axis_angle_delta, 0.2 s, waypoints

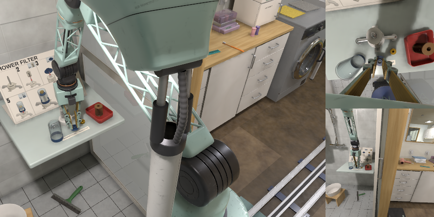R 831 11 50, 1 0 -100, -25 -97 0, 20. Base. Camera -251 454 1116, 55 -53 -64, -65 -75 7

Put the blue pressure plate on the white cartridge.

position: 0.1 0.0 4.6; rotation: 0.04 1.00 -0.01 0.3; gripper: 1.5
